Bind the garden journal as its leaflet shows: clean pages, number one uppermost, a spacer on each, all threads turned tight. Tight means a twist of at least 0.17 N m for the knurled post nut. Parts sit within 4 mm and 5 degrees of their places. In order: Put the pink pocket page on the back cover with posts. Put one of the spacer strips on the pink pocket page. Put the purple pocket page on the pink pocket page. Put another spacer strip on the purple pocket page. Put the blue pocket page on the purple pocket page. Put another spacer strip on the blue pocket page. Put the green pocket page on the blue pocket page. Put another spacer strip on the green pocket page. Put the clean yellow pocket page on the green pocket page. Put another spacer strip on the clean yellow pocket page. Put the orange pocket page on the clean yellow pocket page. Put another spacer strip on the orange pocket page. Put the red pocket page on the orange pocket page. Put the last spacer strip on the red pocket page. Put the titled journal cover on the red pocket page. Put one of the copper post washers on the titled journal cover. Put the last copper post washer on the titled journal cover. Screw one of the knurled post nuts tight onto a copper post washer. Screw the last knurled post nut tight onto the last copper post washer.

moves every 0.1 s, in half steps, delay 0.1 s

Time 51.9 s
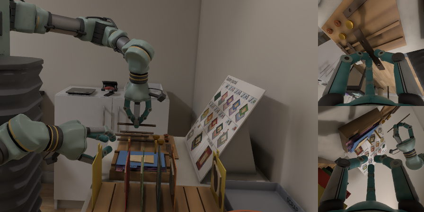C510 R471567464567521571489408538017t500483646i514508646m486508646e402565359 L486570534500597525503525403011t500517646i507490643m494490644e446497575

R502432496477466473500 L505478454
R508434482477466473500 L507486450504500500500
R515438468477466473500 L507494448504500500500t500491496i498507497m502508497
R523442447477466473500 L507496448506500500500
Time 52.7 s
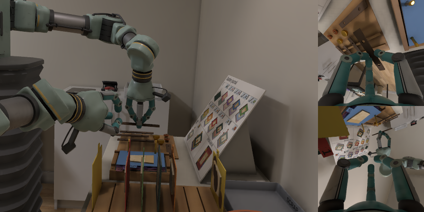C510 R477548452543524587445430546017t500483646i514508646m486508646e429528336 L489566518499595530503530405012t500517646i507490643m493490643e456494561

R529472433486478482500 L503498470502500500500t500490496i497508497m503508497e517510466
R527476441486480482500 L503498472502500500500
R525480447488480482500 L503498472
R525484447486478480500 L503498468504500500500
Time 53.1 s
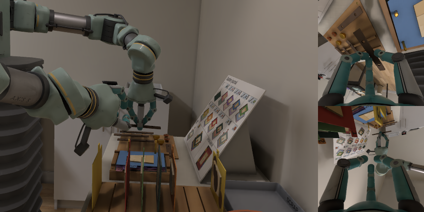C510 R482543440534528590432441544017t500483646i514508646m486508646e431506328 L490566512499595532503532405012t500517646i507490644m493490643e459495555

R527488443482474478500e514420500 L505498460
R529496441477470475500e514434502 L507498454504500500500
R527504443475468475500e516452506 L507498452504500500500i498507497m502507497
R523510451475466473500e522466513 L507498452504500500500t500491496
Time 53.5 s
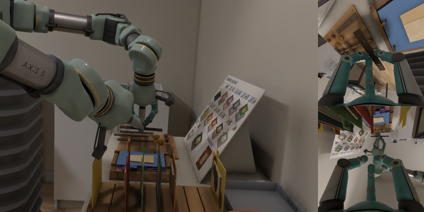C510 R487542430524533591419456538017t500483646i514508646m486508646e432492327 L491566505498594534503534406012t500517646i507490644m493490643e462495548

R521512458475466473500e524480513 L507496452504500500500
R521514462477466473500 L505504456504500500500
R521514460477466473500 L503512464m502508497
R521514460477466473500 L501518476
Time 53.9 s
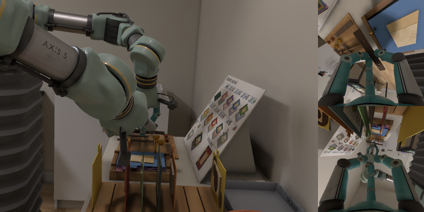C510 R490545422512543590407474525017t500483646i514508646m486508646e434487329 L493567497498593536503536407012t500517646i507490643m493490643e465495539

R519512462475466471500e522496513 L500514488
R519514462477468473500e524500515
R519514462477468473500e524502515 L498500500
R515522468482474478500e526500517
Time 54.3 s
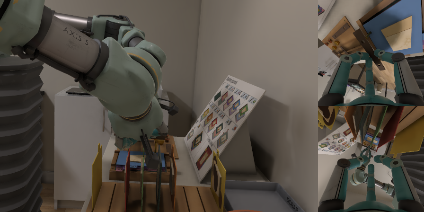C510 R494548414503554584401493508017t500483646i514508646m486508646e438486331 L493569494498593537503537407012t500517646i507490643m493490643e466497535

R510532480488482484500
R504536492492492492500
R500526498496496496500 L498498502502500500500
R500512500
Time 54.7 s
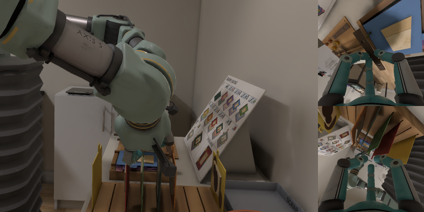C510 R496554411499560580400502497017t500483646i514508646m486508646e441487333 L493569494498593536503536407012t500517646i507490643m493490643e466497535

hold
hold
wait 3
R496496504
L496498504
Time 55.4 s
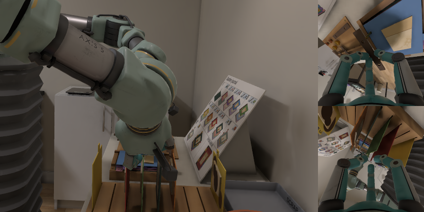C510 R496556410499560580400502497017t500483646i514508646m486508646e441488333 L493569494498593537503537407012t500517646i507490643m493490643e466496534

R496496504
hold
L498498502
hold
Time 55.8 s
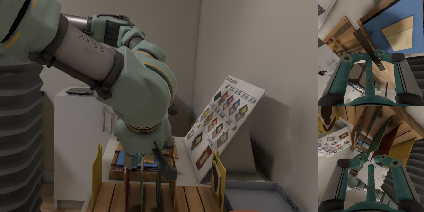C510 R496555411499560580400502497017t500483646i514508646m486508646e441488333 L493569494498593537503537407012t500517646i507490643m493490643e466496535

hold
R498520502 L498498502496502498500
R498542502 L496500504494502496500
R496556502 L496500504492502496500
R496552502t500503500i497498500m502498500 L496500504494502496500
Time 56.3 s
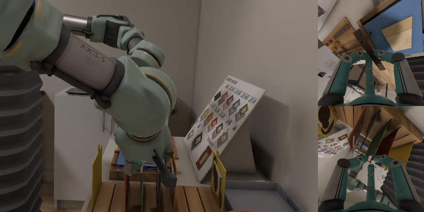C510 R496560411499560580400502497017t500483646i514508646m486508646e442489334 L493570494500594535502535406012t500517646i507490643m493490643e466497536

R498534502t500504500i496497500m503498500 L498502502494502498500
Rt500504500 L496508502
Rt500504500i496497500m504498500 L496512502
Rt500504500i496498500 L496516502
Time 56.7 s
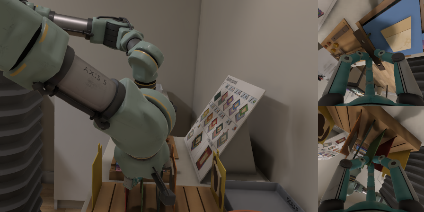C510 R496566411499560580400502497009t500487646i511506647m489506646e444493335 L493571494501595532502532405012t500517646i507490643m493490643e465498538

Rt500504500i495498500m504498500 L498524502
Rt500499500i497499500m504498500 L498534502
Rt500499500i500500499 L498538502
R496494502m504497500 L496534502t500490495i497506497m504506497
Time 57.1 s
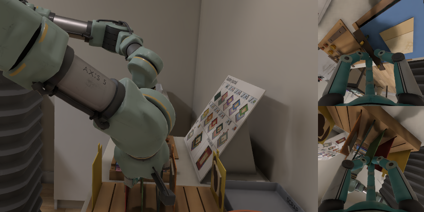C510 R496566411499560580400502497004t500488647i507505647m492505647e444493335 L493576495501595532502532405012t500517646i507490643m493490643e465501538

R496476502t500510496i489493493m510494494 L498522502t500494497i501503499m500504499
R496452502t500518490i478487485m519489485 L498508502t500502499i508499502m492499502
R498422506t500524485i471483477m526485476 Lt500508500i513496503m487496503
R498400512t500522486 L496494502t500509501i514496503m486496503
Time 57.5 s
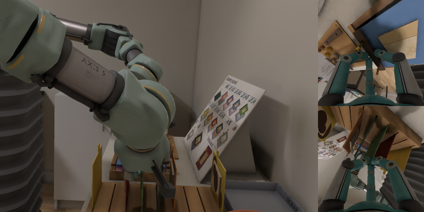C510 R496562411499560580400502497000t500491646i506503645m495503646e443492334 L493580495501595532502532405016t500518646i510489644m490489644e464504537

R496384522m525485478e492446496 Lt500508501i510498502m490498502
R495376532502502502500 L498492502t500507502i505500501
R495388536508510508500m525486478 L498476502t500505501m498501500
R495408534514518514500 L498456506
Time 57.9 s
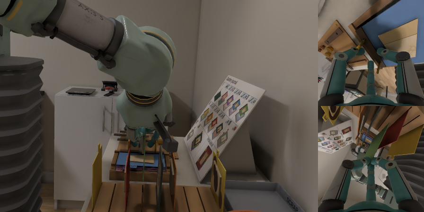C510 R496542414499560580400502498000t500491646i505503645m495503646e440483332 L493579495501595532502532405035t500526646i522487647m478487647e464504538

R495440528520526520500 L493444532t500501500e495468534
R494464522525528523500 L487446564498500500500t500498500
R494482516527530525500 L482464598t500497500
R494488516527532525500 L481480620496498500500
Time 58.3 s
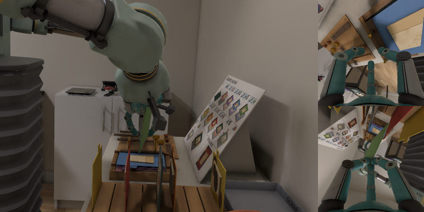C510 R496532419505550586401489512000t500491646i505503645m495503646e437481330 L492571501501595532502532405036t500527647i522487647m478487647e464499543

R496490516527532525500 L479494633496498502500
R494490516527532525500 L477496635494498502500
R494490516527532523500 L477498635e432496608
R494490514527532523500 L477500633496500500500e428498600
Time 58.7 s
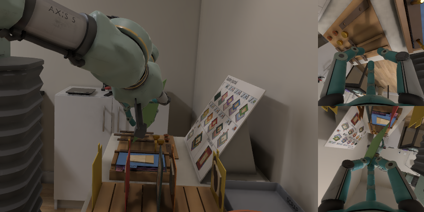C510 R496530422516537591408471527000t500491646i505503645m495503646e433485328 L489569523500596529502529404035t500526647i522487647m478487647e455496562

R494490514525532523500 L479510627496500500500e428508588
R494488516525532525500 L481522612494498502500
R492490518527532525500 L486536578
R492490518527530523500 L491540544
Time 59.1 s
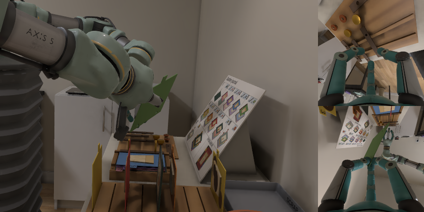C510 R496529424529527592420454538000t500491646i505503645m495503646e429489326 L486572544499597526503526403035t500526647i522487647m478487647e443496579

R492496520524528521500 L496530516498500500500
R491502524520524520500 L498516504
R489506528518522518500 L498506500
R487508530514518514500 L498502500
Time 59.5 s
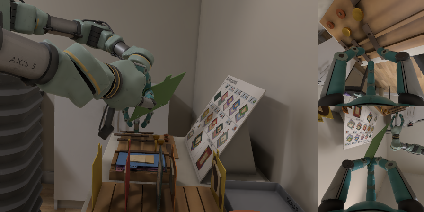C510 R495528428541518589434438543000t500491646i505503645m495503646e427495325 L486577547499597525503525403035t500526647i522487647m478487647e439500582

R485512532512516512500
R483514532510514510500
R483516534510514512500
R481518538512514512500
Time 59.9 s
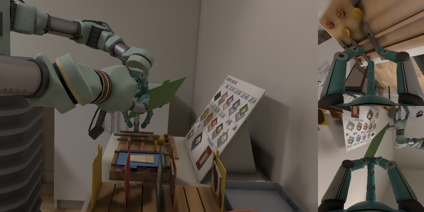C510 R493531434548515586443431544000t500491646i505503645m495503646e425506326 L486578548499597525503525403035t500526647i522487647m478487647e439500582

R477528553516518514500
R470538569518522516500
R464548583520526520500
R460556597522530521500
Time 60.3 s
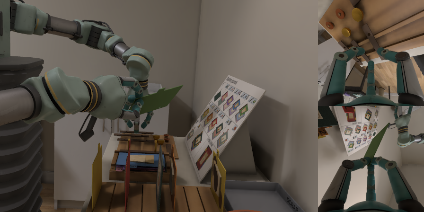C510 R489536443555512582454422543000t500491646i505503645m495503646e422528332 L486577547499597525503525403035t500526647i522487647m478487647e439500582

R456562603525532523500
R456566603527534523500e414678672
R462566589527534525500e398642670
R470566571527534525500
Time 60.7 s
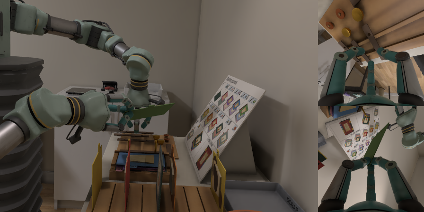C510 R483548460568509572473411537000t500491646i505503645m495503646e411561356 L486578548499597525503525403035t500526647i522487647m478487647e439500582

R479566544525532525500
R488566522525530523500
R496556502520526520500
R500544490516520516500
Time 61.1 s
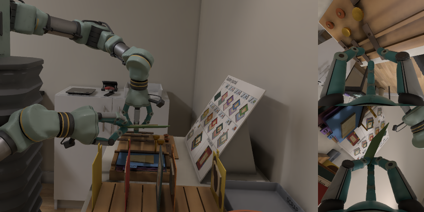C510 R480559468579510560493404526000t500491646i505503645m495503646e392576381 L485578548499597525503525403035t500526647i522487647m478487647e439500582

R502528488510514510500
R502516490506508506500
hold
hold
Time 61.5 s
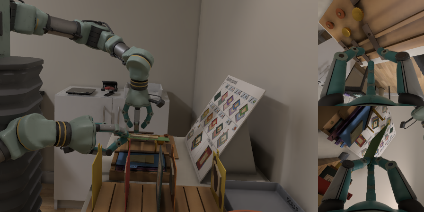C510 R481565466583512554501402520000t500491646i505503645m495503646e382578388 L486578548499597525503525403035t500526647i522487647m478487647e439500582

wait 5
R498498496 L498496496
R500498494
hold
hold
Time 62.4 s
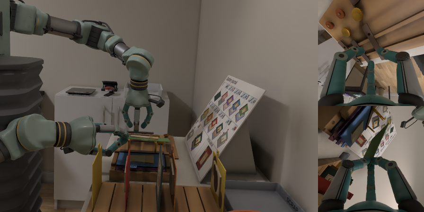C510 R481565466583512554501402520000t500491646i505503645m495503646e382578388 L485578548499597525503525403035t500526647i522487647m478487647e439500582

hold
R496498500 L498500498
R492502510502496498500 L498512498
R488508522502492496500 L498528498
R489512524502492496500 L498540498500500498500
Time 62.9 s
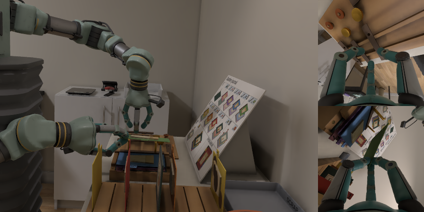C510 R481565466583512554501402520000t500491646i505503645m495503646e382578388 L486578547499597525503525403035t500526647i522487647m478487647e440500581

R490514518500494496500 L498544496
R494514508 L498538498
R496514502 L498528498
Re510498490 L498516498
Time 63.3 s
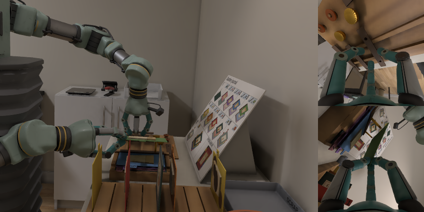C510 R479568470581510558498402520000t500491646i505503645m495503646e382578388 L486586547499597525503525403035t500526647i522487647m478487647e440505580

Re522496480
Re533494469
Re535494469 Lt500498500i498501500m501501500
R498506500 Lt500494500i491506500m509505500
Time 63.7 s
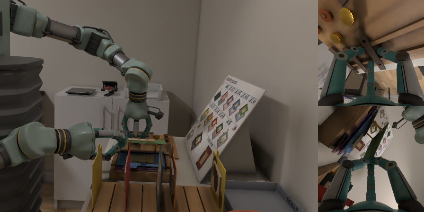C510 R479569470581510558498402520000t500491646i505503645m495503646e384577386 L485588547499597525503525403035t500526647i522487647m478487647e440506580

R498514500498500500500 Li496503500
R498526502494500500500e506500496 Lt500494500i495504500m505503500
R498534502490500498500t500519488i476486481m523487481 Li497502499m502501499
R498530500490500498500t500509496i488493493m511494493 Lt500491496i488507494m510506494
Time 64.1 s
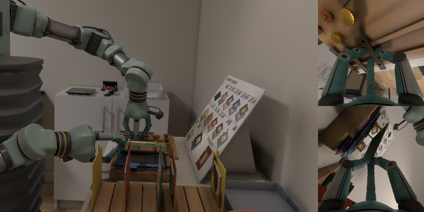C510 R479571470581511557498402521000t500491646i505503645m495503646e386577384 L486588547500597525503525403023t500520647i518489647m485491647e440506580

R498518498t500499500i500500501m499500500 Lt500485492i480512488m519511488
Rt500498500i501501500m499501500 Lt500484491i481512488m519512488
Rt500497499i502501499m498501499 Lm514512490
Rt500497499i503501499m498501499 Lt500486493i490512492m510512492
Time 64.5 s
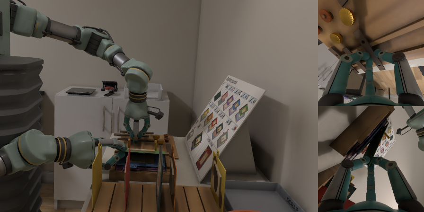C510 R479575470581512557497403525002t500488647i506504646m493504646e386577383 L485588547499597525503525403011t500517646i507490643m494490643e440506580

Rt500495500i506503500m494503500
Ri506503501m494503501
Ri505503501m495503501 Li491511493m509512493
hold
